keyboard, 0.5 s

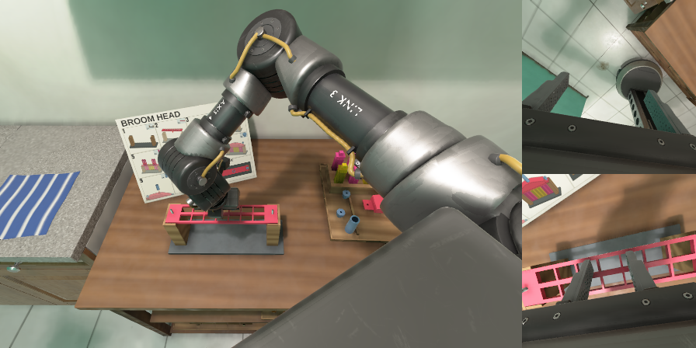R -108 591 378, 1 93 38, 100 -1 0, 49. L -594 329 7, 0 100 0, 87 0 50, 110. Base. Head -30 50. Camera 756, 0 77 64, 100 0 0

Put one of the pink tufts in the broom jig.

R> d74 r28 w30 x20
